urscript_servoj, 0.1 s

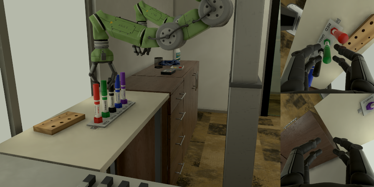R joints 23 -25 92 47 117 151 34, 442 -352 239, 0 0 -100, 50 87 0, 31, tips 19 -24 147, 18 24 146, -18 23 147, -18 -23 146. L joints -5 -32 81 58 51 -136 -93, 444 162 164, 0 0 -100, 86 50 0, 33, tips 19 25 147, 18 -25 147, -18 -23 146, -18 24 146. Torso joints 819. Base. Camera -64 1125 398, 33 -91 -25, -94 -33 -2
servoj([0.4007, -0.4387, 1.6069, 0.8219, 2.0474, 2.6310, 0.5995]) # right
rq_move(192) # right
set_thumb([0.019, -0.024, 0.147]) # right
set_index([0.018, 0.024, 0.146]) # right
set_middle([-0.018, 0.023, 0.147]) # right
set_ring([-0.018, -0.023, 0.146]) # right
servoj([-0.0947, -0.5611, 1.4157, 1.0176, 0.8986, -2.3791, -1.6249]) # left
rq_move(188) # left
set_thumb([0.019, 0.025, 0.147]) # left
set_index([0.018, -0.025, 0.147]) # left
set_middle([-0.018, -0.023, 0.146]) # left
set_ring([-0.018, 0.024, 0.146]) # left
set_torso([0.819])
set_base([0.000, 0.000, 0.0000])

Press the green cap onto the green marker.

set_thumb([0.019, -0.023, 0.146]) # right
set_index([0.018, 0.024, 0.147]) # right
set_ring([-0.018, -0.023, 0.147]) # right
servoj([-0.0997, -0.5543, 1.4061, 1.0155, 0.8922, -2.3701, -1.6263]) # left
set_middle([-0.018, -0.024, 0.146]) # left
set_base([0.000, 0.000, -0.0002])
